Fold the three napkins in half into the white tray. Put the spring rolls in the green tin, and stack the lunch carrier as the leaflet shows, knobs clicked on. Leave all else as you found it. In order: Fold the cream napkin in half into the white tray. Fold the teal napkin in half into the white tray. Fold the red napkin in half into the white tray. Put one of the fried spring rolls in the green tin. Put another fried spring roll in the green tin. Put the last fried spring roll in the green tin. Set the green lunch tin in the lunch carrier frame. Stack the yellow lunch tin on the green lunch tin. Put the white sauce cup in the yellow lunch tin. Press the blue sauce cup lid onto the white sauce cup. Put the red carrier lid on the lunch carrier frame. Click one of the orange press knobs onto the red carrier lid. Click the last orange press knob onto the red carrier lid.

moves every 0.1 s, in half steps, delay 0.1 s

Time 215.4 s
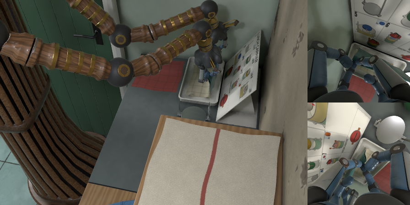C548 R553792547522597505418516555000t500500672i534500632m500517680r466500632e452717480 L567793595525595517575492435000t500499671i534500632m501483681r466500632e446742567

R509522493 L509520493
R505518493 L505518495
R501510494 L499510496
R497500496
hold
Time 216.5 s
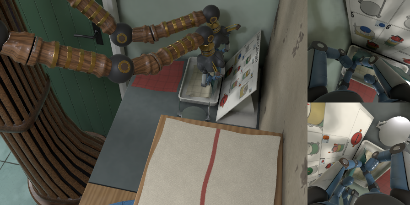C548 R555798546523597505418516555000t500500672i534500632m500517680r466500632e453716484 L569798594525595517575492435000t500499672i534500632m501483681r466500632e447741568

hold
hold
hold
R496496499
hold
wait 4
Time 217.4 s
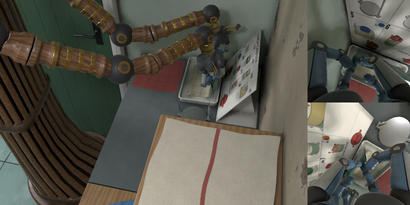C548 R555797546523597505418516555000t500500672i534500632m500517680r466500632e453716483 L569798594525595517575492435000t500499672i534500632m502483681r466500632e447741567

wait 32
R492504499 L492502501
R486510500 L488510502
R484516500 L484516502
R482518502 L482516502
R478520503 L480518503
R476520503 L480520503
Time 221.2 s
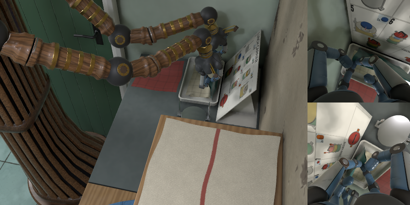C548 R553801546523597505418516555000t500500672i534500632m500517680r466500632e451719483 L566801594525595517575492435000t500499672i534500632m502483681r466500632e444744568

R476518503 L476522503
R474520503500500502500 L474520505
R472522504 L473520506500500502500
R471522506500500502500 L471522506
R470522504 L473522506500500502500
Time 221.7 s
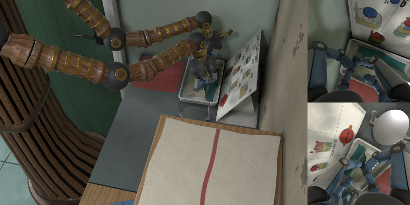C548 R547807548522597505418516555000t500500672i534500632m500517680r466500632e448724481 L560807596525595517575492435000t500499672i534500632m502483681r466500632e439749569

R470522504500500502500 L471522506
R470522504 L470522504500500502500
R468524504500500502500 L470522504501500504500
R470522504503500504500 L471522506
R471520506503500504500 L471522506501500504500
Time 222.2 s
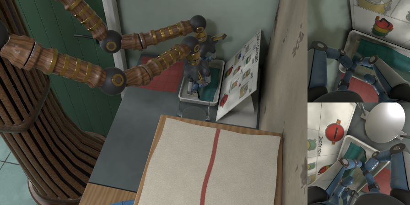C548 R539814550520598505418514555000t500500672i534500632m500517680r466500632e444729480 L553814598523596517575494434000t500500672i534500632m502483681r466500632e433753570

R470520504501500504500 L471522506
R472520504501500504500 L474518505503500504500
R474518505501500504500e499500504 L474516505503500504500
R474516505501500504500e499500504 L474516503501500504500
R478514503503500504500e497500506 L476514503501500504500
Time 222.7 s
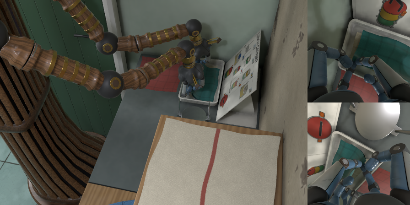C548 R532820552517598506417511555000t500500672i534500632m500517680r466500632e442732480 L546820600520596518575497434000t500500672i534500632m502483681r466500632e428756571

R478514503503500506500e497500506 L478512503501500504500
R480510503 L480512503501500504500
R482508500501500504500 L484510502503500504500
R490504499 L490504501
hold
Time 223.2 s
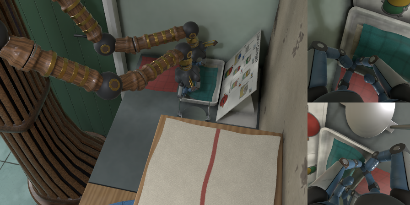C548 R527824553513599507417507555000t500500672i534500632m500517680r466500632e440734480 L540824601516597519575500434000t500500672i534500632m502483681r466500632e425758572

hold
hold
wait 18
Rt500489505m499507500
Rt500488503
Rt500488503m500507500
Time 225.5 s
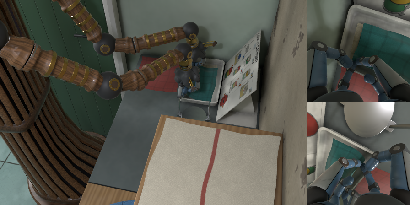C548 R527825553512599507417506555004t500495675i534500632m500518680r466500632e440734480 L540825601516597519575501434000t500500672i534500632m501483681r466500632e425758572

Rt500488502m500507500
Rt500488502
Rt500490501m500503499
hold
hold
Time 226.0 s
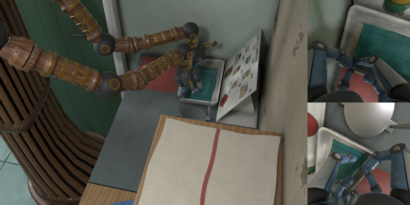C548 R527825553512599507417506555030t500477677i534500632m500527679r466500632e440734480 L540825601516597519575501434000t500500672i534500632m501483681r466500632e425758572

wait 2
Lt500512503m499493500
hold
Lt500512503
Lt500512502m499493500
Lt500512502m500494500
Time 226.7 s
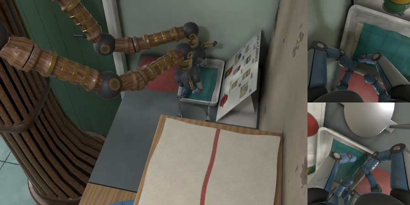C548 R527825553512599507417506555032t500476677i534500632m500527679r466500632e440734480 L540825601516597519575501434015t500512675i534500632m500477680r466500632e425758572

Lt500509501m500496499
Lm500499499
Lt500502500
hold
Lt500501501
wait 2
R492484499 L494484499
